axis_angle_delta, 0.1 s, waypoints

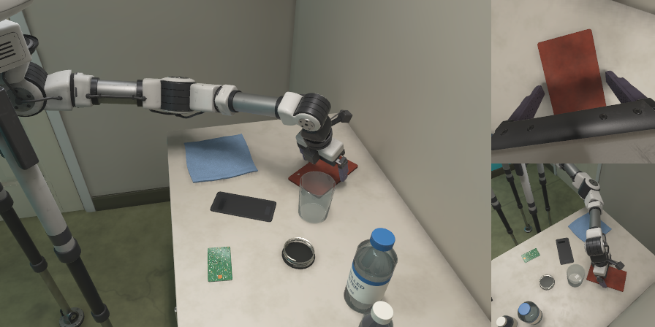R 621 -628 31, 39 -8 -92, -20 -98 0, 110. Camera -132 -886 678, 64 43 -64, 56 -83 0

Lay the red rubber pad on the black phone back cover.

position: 0.6 -0.1 -1.4; rotation: -0.94 -0.30 -0.16 0.1
